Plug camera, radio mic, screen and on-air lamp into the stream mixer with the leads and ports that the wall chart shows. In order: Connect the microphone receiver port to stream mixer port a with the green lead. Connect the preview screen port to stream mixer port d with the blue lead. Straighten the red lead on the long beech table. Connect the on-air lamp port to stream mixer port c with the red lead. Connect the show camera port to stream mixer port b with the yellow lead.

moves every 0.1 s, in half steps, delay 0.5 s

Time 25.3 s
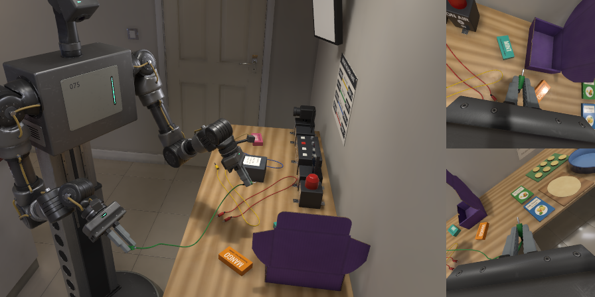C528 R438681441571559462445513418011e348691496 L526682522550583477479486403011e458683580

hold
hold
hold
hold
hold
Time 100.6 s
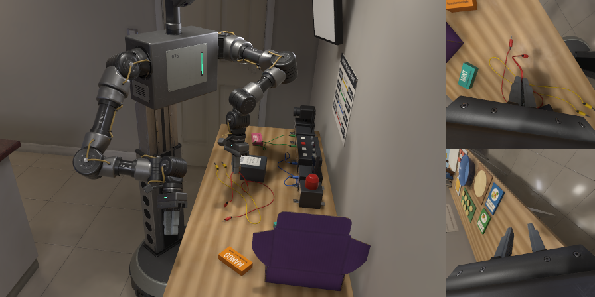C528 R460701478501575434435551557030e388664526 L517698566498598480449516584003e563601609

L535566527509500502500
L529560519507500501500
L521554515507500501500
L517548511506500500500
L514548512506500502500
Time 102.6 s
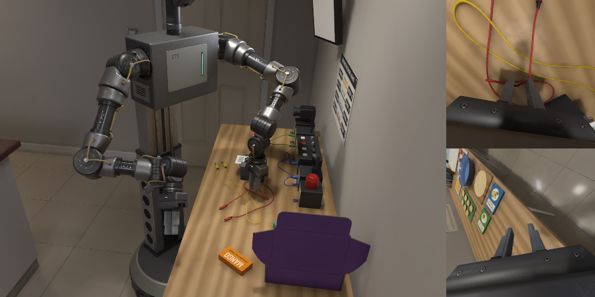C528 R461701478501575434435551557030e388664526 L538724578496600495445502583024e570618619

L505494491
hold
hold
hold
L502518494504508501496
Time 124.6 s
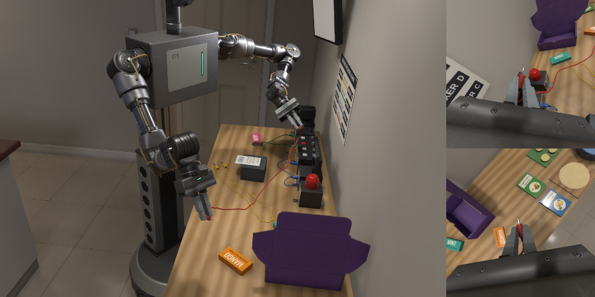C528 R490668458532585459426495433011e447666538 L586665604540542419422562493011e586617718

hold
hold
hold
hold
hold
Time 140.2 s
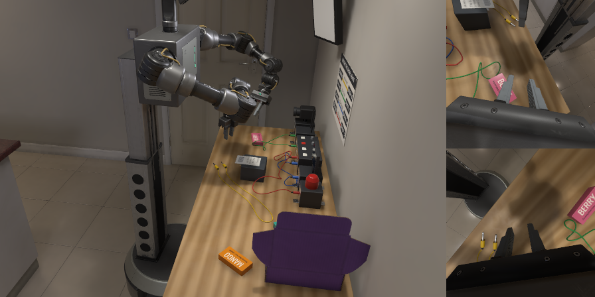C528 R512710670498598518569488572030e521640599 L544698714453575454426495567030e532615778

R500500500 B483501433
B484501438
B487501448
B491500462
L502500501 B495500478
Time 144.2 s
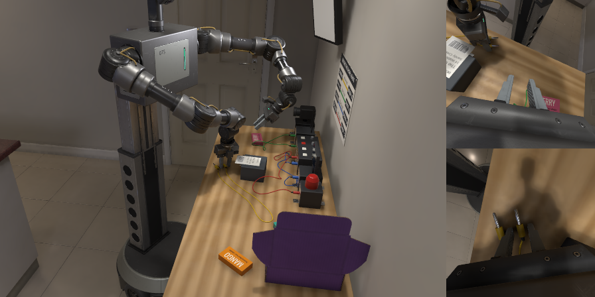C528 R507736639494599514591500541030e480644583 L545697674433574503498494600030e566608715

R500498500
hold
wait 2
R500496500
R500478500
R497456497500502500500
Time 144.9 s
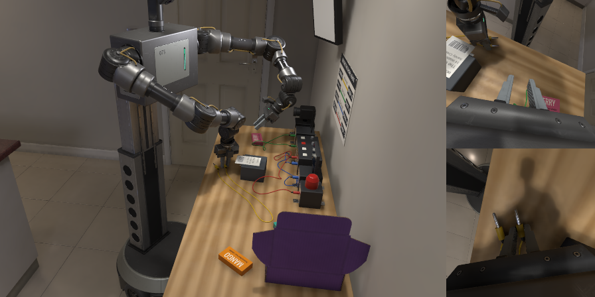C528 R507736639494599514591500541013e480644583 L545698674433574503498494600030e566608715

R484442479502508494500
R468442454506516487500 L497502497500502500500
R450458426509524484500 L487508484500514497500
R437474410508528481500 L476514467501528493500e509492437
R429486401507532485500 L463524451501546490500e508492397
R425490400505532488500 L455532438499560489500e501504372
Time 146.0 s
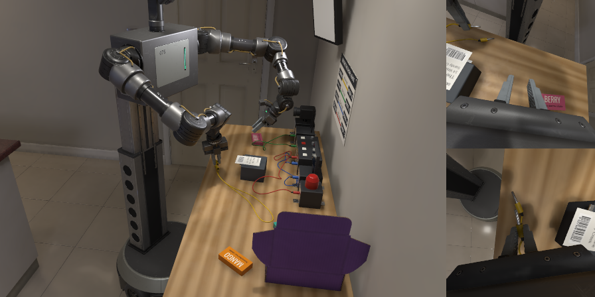C528 R495722623511598519597485521013e469644553 L542700669437577514514493599030e567607704

R431492418500528516500e448452435 L428536439486568486500
R445494435501522517500e455466451 L424538441483570489500
R461496456501514511500e463482469 L423538443484568491500
R480498478500508506500 L422536447482564493500
L422532453482558493500
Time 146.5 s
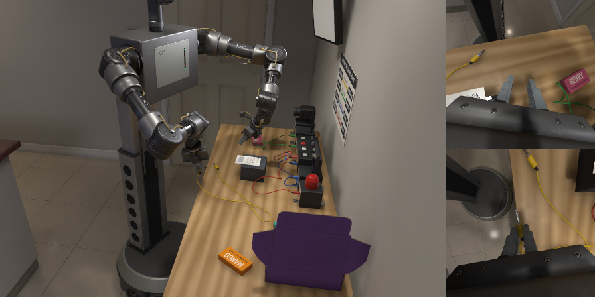C528 R476719599517597516598483494013e449643529 L527710654463584540566493575030e562611672

R500500500499500502500 L436524467484546494500
L454516477487532497500
L478510489493518499500
hold
hold
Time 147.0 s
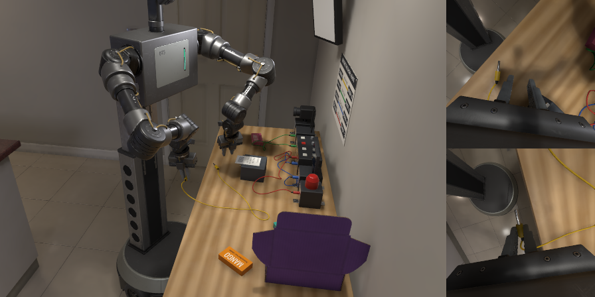C528 R464718585511598514597493478013e439636518 L508719640495592540596493528030e546617644

hold
L500498500
hold
hold
hold
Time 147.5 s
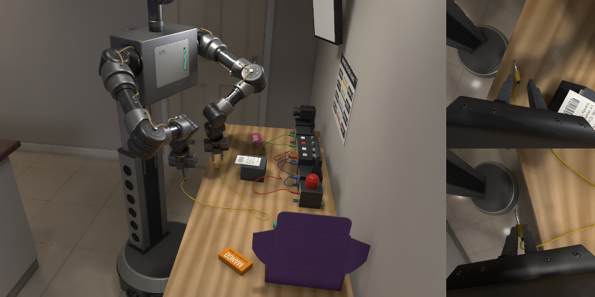C528 R464718585510599514597493478013e439636518 L498723634507595532600492504030e536621635

hold
L499508502515498504510
L498520506528496510500
L495536506535496514500
L495544506535496514500
L495546503523496509500
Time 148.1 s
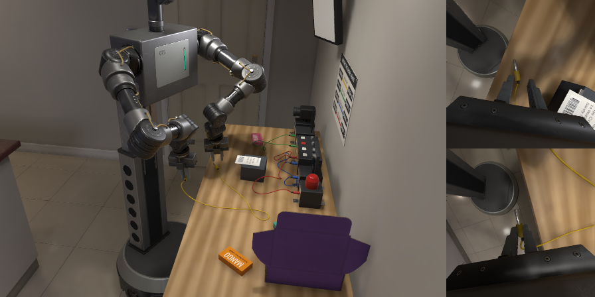C528 R464718585510599514597493478013e439636518 L498723634506595532600492504030e536621635

L497540503
L499526502
hold
hold
hold
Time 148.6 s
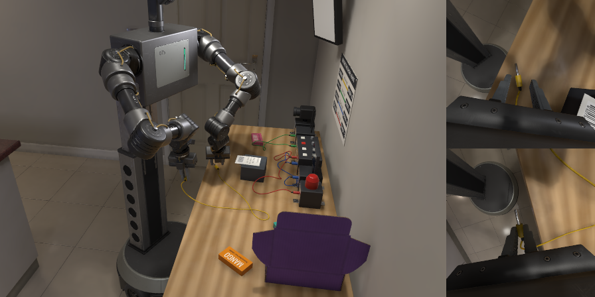C528 R464718584510599514597493478013e439636518 L497730636497585553600500506040e529628632

hold
L500502503
L500502506500500500460
hold
hold
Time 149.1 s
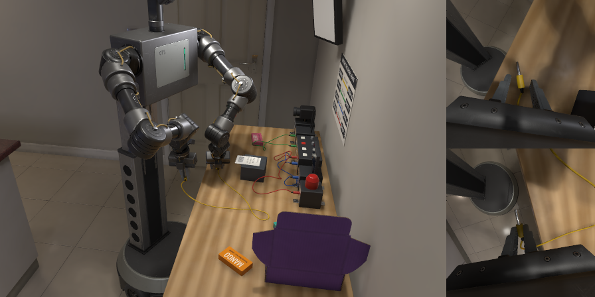C528 R464718585510599514597493478013e439636518 L497735636496584555600500507040e525632631

hold
hold
hold
R498496499 L500496500
R496482486503504500500 L500478500
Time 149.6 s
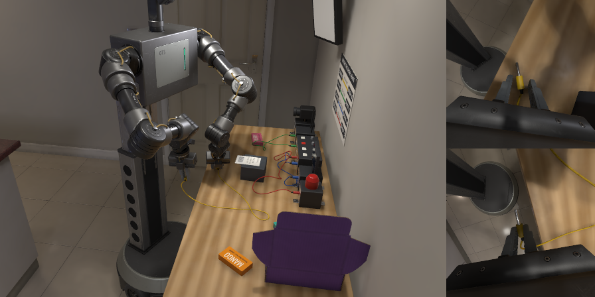C528 R464718585510599514597493478013e439636518 L497735636496584555600500507026e526633631

R493462468504508501500 L502452501
R488440446506514500500 L504422501497492500500
R483422430508516499500 L510400501496482502500e561420520
R482412422510518498500 L521388502493472505500e577396536
R482408419510520498500 L529384503492462506500e584392555
R485408419508522496500 L531384503489458507500
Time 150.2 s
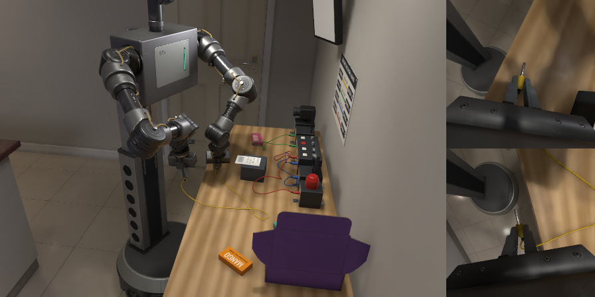C528 R464717584510598514597493477013e438635517 L497733636496584555600500507013e526632631

R490408416508522496500 L534382503489454507500
R497412411506526492500 L536382504488452505500
R505418405505530488500 L539386504490450505500
R514426397501534483500 L544398503489442507500
R524432392498538480500 L551412501489436509500
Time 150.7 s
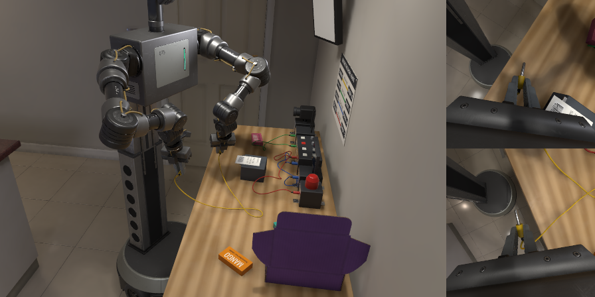C528 R460699567514597519593494463013e419618504 L501710636486586549597502523013e542611638

R532438388494540476500 L558428502489430509500
R537440388489542475500 L561444502488430511500
R543436390486542473500 L563456503488430511500
R548430394484544473500 L563464503487430510500
R557422407478540471500e500478500 L564468502485432508500
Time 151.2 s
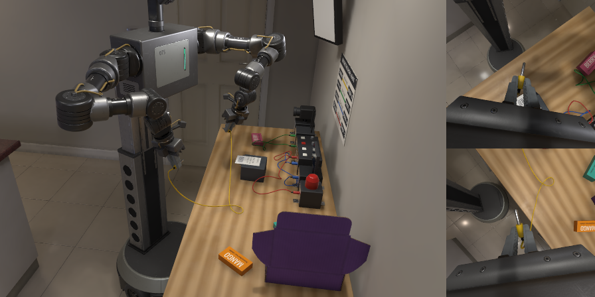C528 R460677544526595519581489442013e390603501 L510682637466589530579510560013e560592665

R570414420473538470500 L565470500486432507500
R576412441469532471500 L567468501485432506500
R576418457469528474500 L570468504486432504500
R563432472473520480500 L573458504487430502500
R545452483480514486500 L571452505490430502500
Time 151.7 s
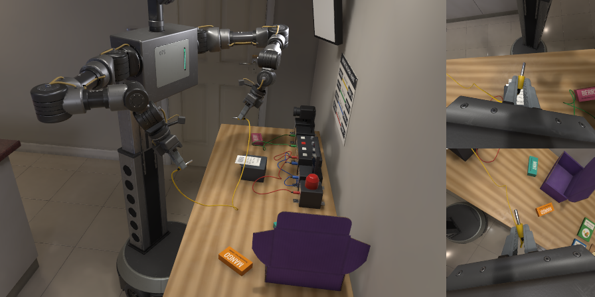C528 R469661517549587498552469420013e376598503 L525668637451587495531523592013e568590700

R522474492488508492500 L570444507492432504500
L572436508495432503500
L569430508496436505500
L563430509498440506500
L552442510498452506500
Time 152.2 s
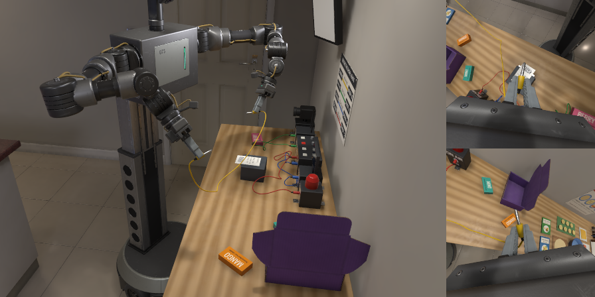C528 R485642502562570465521442421012e387593501 L542660638461582458475534591013e564593728

L539460507499466504500
L521478502499482502500
L507492501
L500498500500498500500
hold
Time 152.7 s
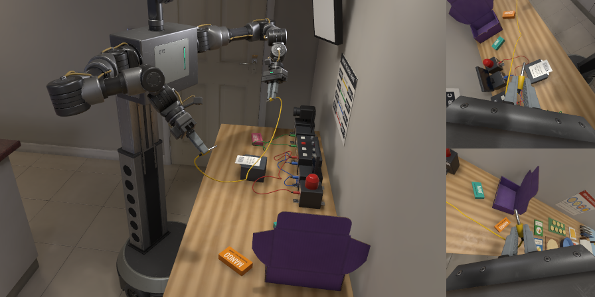C528 R488638501563566459516438424012e391592500 L559644640488579440429536561013e558590743

hold
hold
hold
hold
L500502500
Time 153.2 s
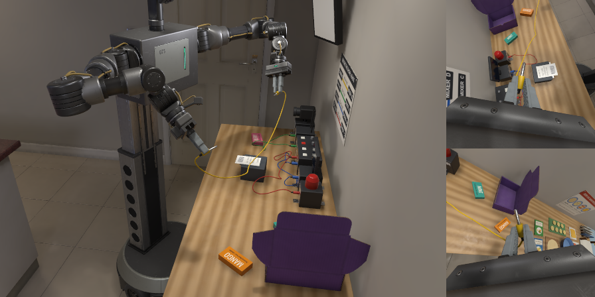C528 R488639501563566460516438423012e391592500 L564639640496578438420535549013e557588744

hold
hold
hold
hold
hold
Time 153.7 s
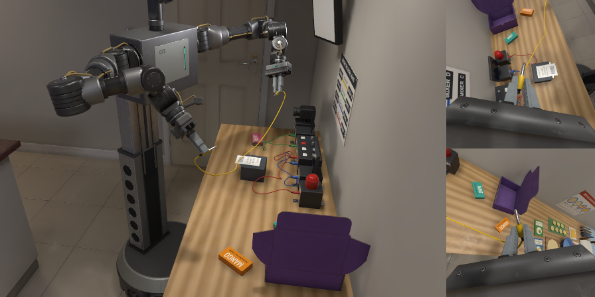C528 R488638501563566460516438423012e391592500 L564639640496578438420535548013e557588744

hold
hold
hold
hold
hold
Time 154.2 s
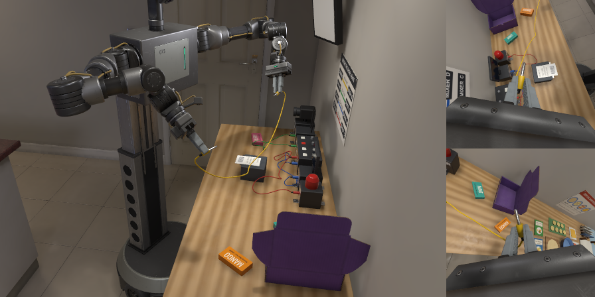C528 R488638501563566460516438423012e391592500 L564639640496578438420535548013e557588744

hold
hold
hold
hold
hold
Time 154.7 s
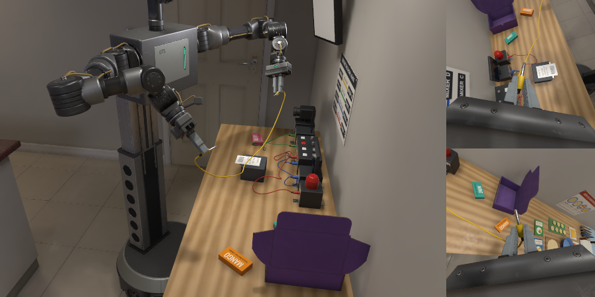C528 R488638501563566460516438423012e391592500 L564639640496578438420534549013e557588744

hold
hold
hold
hold
hold
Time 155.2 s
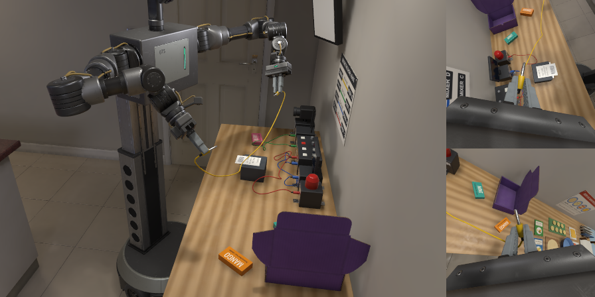C528 R488638501563566460516438423012e391592500 L564639640496578438420534549013e557588744

hold
hold
hold
hold
B500500502
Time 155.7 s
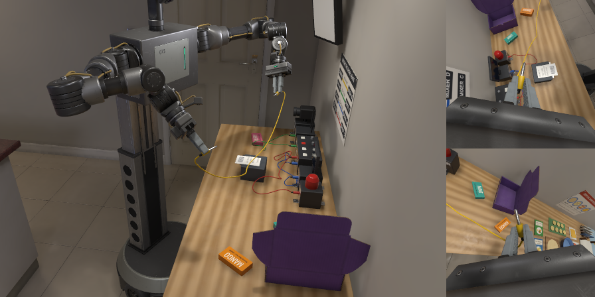C528 R488638501563566460516438423012e391592500 L564639640496578438420534549013e557588744

B501500508
B502500518
B503500530
R505500504 L502500504 B504500541
B505500551
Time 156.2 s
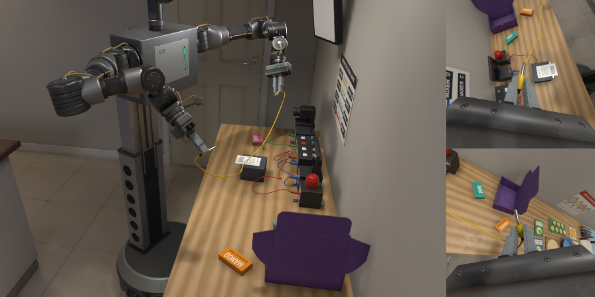C528 R488638501563566460516438423012e391592500 L564639640496578438420534549013e557588744

R505498504 L500500506 B506500558
B507500565
L500500503 B508500571
R500500500 B509501576
R502500501 B509501578
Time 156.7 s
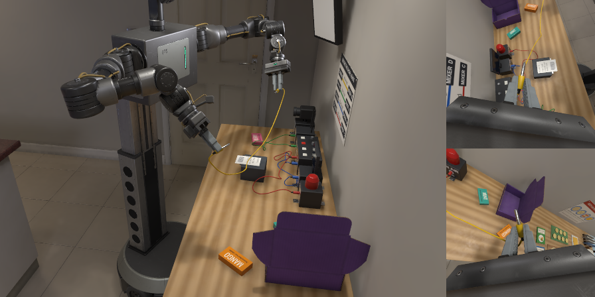C528 R502639506566566465523438425012e405592498 L566639651501579438416534542013e551588755

B509501581
B508501579
B508501578
B508501574
B508501570
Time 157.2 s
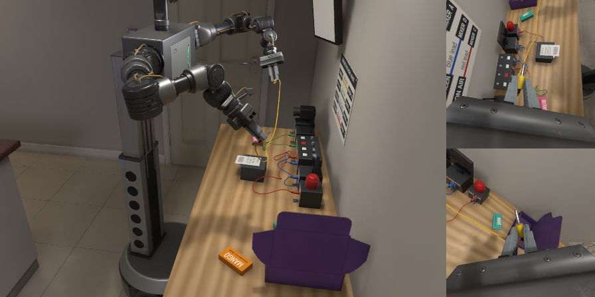C528 R540638529573566482540438433013e449592497 L567639686517578440408535520013e526588782

B507500563
B506500556
B505500546
R497498497 B504500537
R497498495 L498498496 B503500527
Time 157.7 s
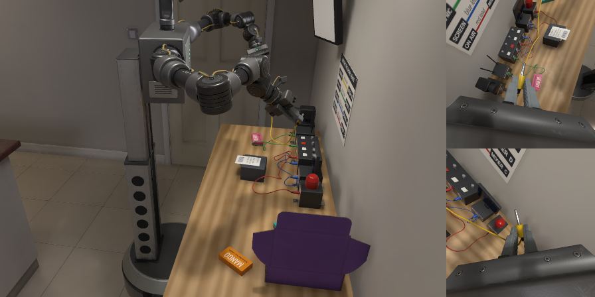C528 R577638568575566504558438448013e499592510 L556639725533578447406534492013e490588805

B502500516
R498500493 L502498494
hold
hold
hold
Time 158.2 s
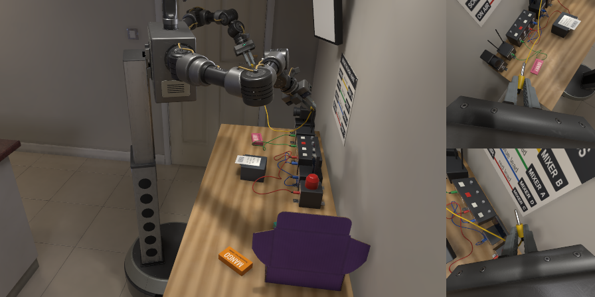C528 R594639597573566518567438459013e529592526 L544639748542578454409534475013e462588814

hold
hold
hold
R500500500
hold
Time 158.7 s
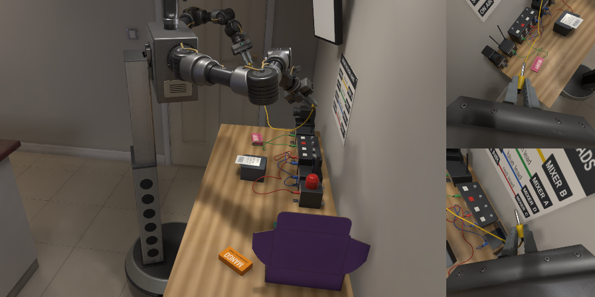C528 R596638602572566521568438462013e532592529 L542639751544578456411534472013e459588815

hold
hold
R499516517505500491500 L518516500499494502500
R496532533510502482500 L539530497499486504500
R494546545512502476500 L558544494498482506500
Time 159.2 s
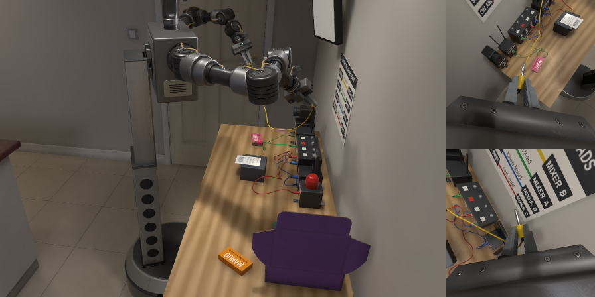C528 R596638603572566521568438462013e532592529 L542639751544578456411534472013e459588815

R494548547513502475500 L563548493498480506500
R493550549513502475500 L562550495498478506500
R491548542513506482500 L555546494499478504500
R490542536512510489500 L546542495499480504500
R490538536512510495500 L542540494497482503500
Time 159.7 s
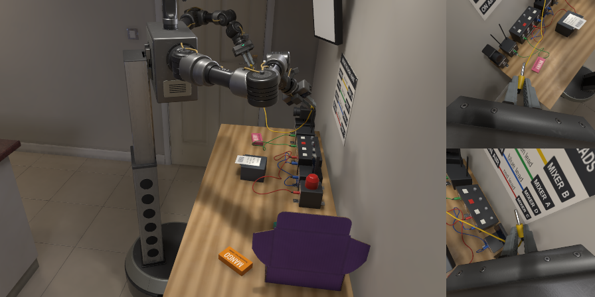C528 R595641606576562522565435460013e533596529 L545642751545579458411533468013e462589814

R491540539513510498500 L542540496497482503500
R494552545517518504500e493606539 L550552493496478505500
R492574556528532516500 L566572490494470508500
R490592570541540526500e511622593 L578594485492460509500e573544454
R491596579548544530500e495630605 L581606485491456511500
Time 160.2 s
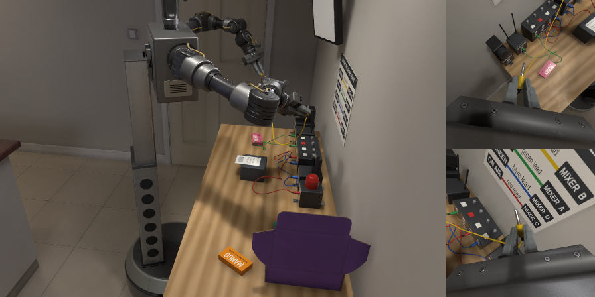C528 R594652616585547524553430451013e533613531 L558652750547580463416528454013e475594809

R488598579550546534500e479634605 L577606484491454508500
R485598576550548534500 L572606483489454507500
R487592578543550536500 L565606479489452507500
R484598578535548542500 L558610478488450505500
R485596574524546552500 L548616478486450504500
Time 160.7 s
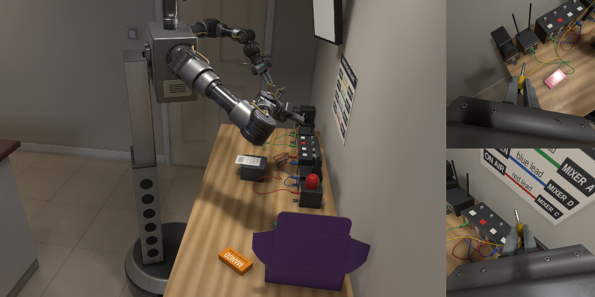C528 R592667627586548517546443432013e533637543 L571666747550581470426522437013e488602802

R485588564515542560500 L534618479486452504500e529580428
R482584558507536566500 L521610481487460502500e520570436
R482582553504530566500 L512592486492472501500
R484576544503524558500 L506572492497486500500
R490570533504516542500 L504556495
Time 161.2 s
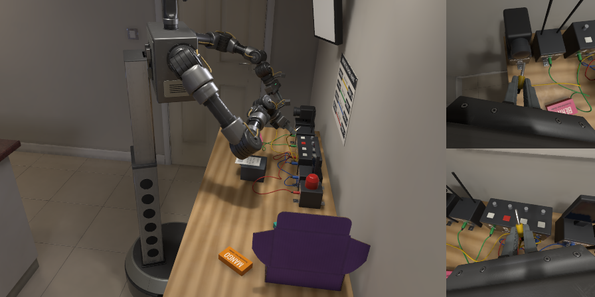C528 R589693648571570506518490402013e523669573 L591695742553583484458509410013e504618785

R494562519502510525500 L504538498
R499554507501504511500 L501520498
R502538501
hold
hold
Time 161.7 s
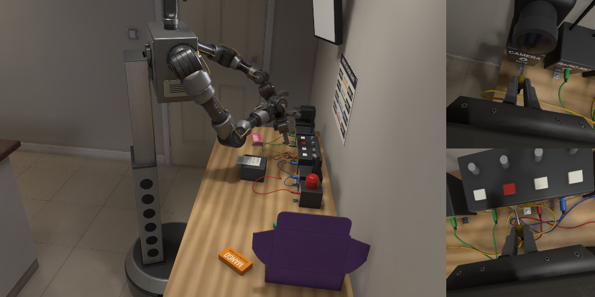C528 R585715661527596498490500400013e513678613 L596720738554584492485500401013e508635771

hold
R500500500
hold
R504500498 L504500498498498499500
R507498498 L508500499
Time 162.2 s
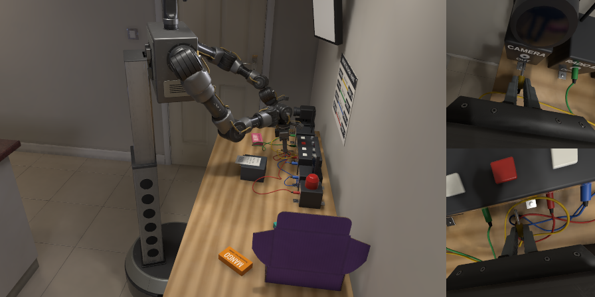C528 R585726664515599498486500401013e513676621 L596725738554584492485501401013e508638768

R510498498 L511500499
R508500496 L510500501
R508500494500502500500 L508500499
R506500492 L507500501
R507500495 L508498499
R508500496 L510498498
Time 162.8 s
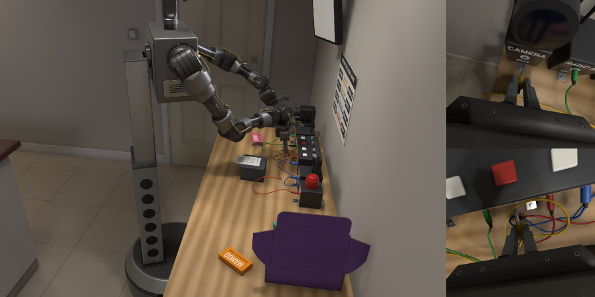C528 R586726664515599498486500401013e514675621 L597725738554584492486500401013e509638767

R511498499 L510500498
R513500498 L511500499
R511500499 L511500499
R511500499 L513498498
hold
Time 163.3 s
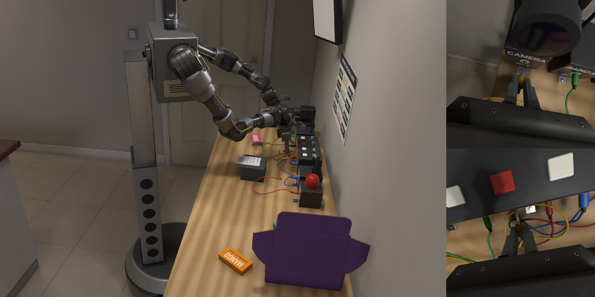C528 R588726663515599498485500401013e515675621 L600725738555583492486500401013e510638765

hold
hold
R503500500 L503500500
R508498499501498498500 L508500499
R513498498 L513498498
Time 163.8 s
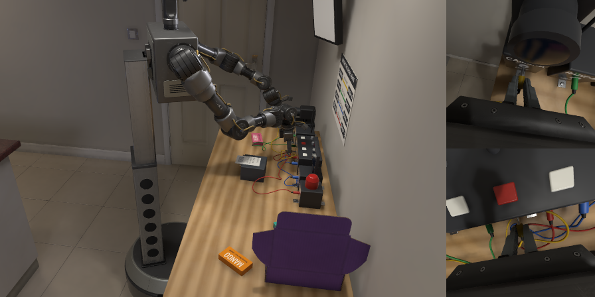C528 R591726662515599498485500401013e517673622 L602725738554584492486500401013e512638761

R515498497 L515498497
R517498499 L518500497
R518498500 L520500498
R517498499 L517500499
R520498498 L518498497
R523500498 L523498498
